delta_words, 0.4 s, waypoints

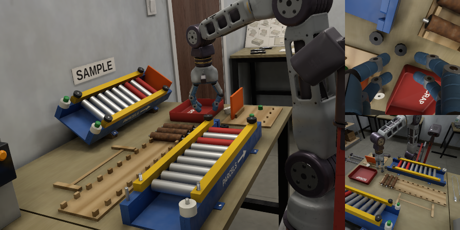R 86 351 1181, 1 100 9, -100 0 10, 38, tips 18 -27 147, 18 27 147, -18 26 146, -18 -26 147. Camera 434, -3 30 95, 99 10 0

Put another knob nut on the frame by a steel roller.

R right 1 down 35 away 12 ccw 14t500499500i500501499m500500500r500500500
